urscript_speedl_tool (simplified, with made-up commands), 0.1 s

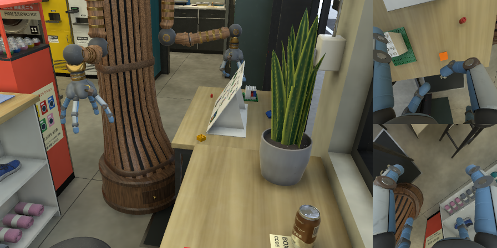R -430 589 1209, 7 99 -9, -99 8 10, 195, tips 0 -110 179, 109 0 179, 0 109 179, -109 0 179. L 297 617 1925, 0 100 -1, -92 0 -39, 41, tips 0 30 163, 143 0 160, 0 -30 163, -146 0 157. Base. Camera 1487, 0 45 89, 100 0 0

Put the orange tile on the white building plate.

right: speedl(in_tool([0.000, 0.000, 0.000, 0.00, 0.00, 0.00]), a=5)
right: rq_move(0)
right: set_thumb([0.000, 0.000, 0.000])
right: set_index([0.000, 0.000, 0.000])
right: set_middle([0.000, 0.000, 0.000])
right: set_ring([0.000, 0.000, 0.000])
left: speedl(in_tool([-0.010, 0.089, 0.020, 0.00, -0.04, 0.70]), a=5)
left: rq_move(201)
left: set_thumb([0.000, 0.000, 0.000])
left: set_index([0.000, 0.000, 0.000])
left: set_middle([0.000, 0.000, 0.000])
left: set_ring([0.000, 0.000, 0.000])
set_base([0.000, 0.000, 0.00])
